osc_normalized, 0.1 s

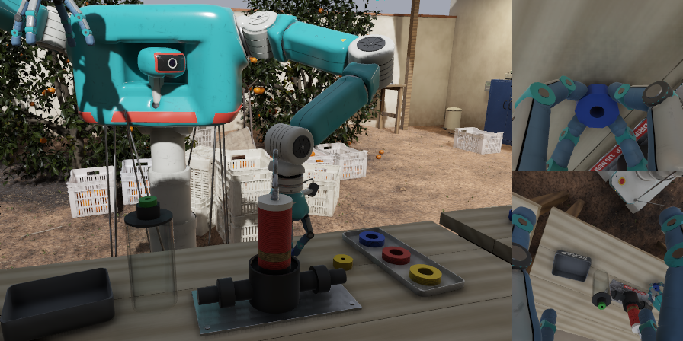R 351 -114 427, -1 0 -100, 0 100 0, 126, tips 0 -73 123, 72 0 123, 0 72 123, -72 0 123. L 414 335 28, 0 -2 -100, -10 99 -2, 29, tips 0 21 122, 21 0 122, 0 -22 122, -21 0 122. Base. Camera 1150 318 386, -97 -5 -26, -5 100 0

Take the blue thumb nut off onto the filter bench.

[0.000, 0.000, 0.000, 0.000, 0.000, 0.000, -1.00, 0.000, 0.000, 0.000, 0.000, 0.000, 0.000, 0.000, 0.000, 0.000, 0.000, 0.000, 0.000, 0.000, 0.000, -0.025, -0.001, 0.004, 0.000, 0.77, 0.000, 0.000, 0.000, 0.000, 0.000, 0.000, 0.000, 0.000, 0.000, 0.000, 0.000, 0.000, 0.000, 0.000, 0.000]
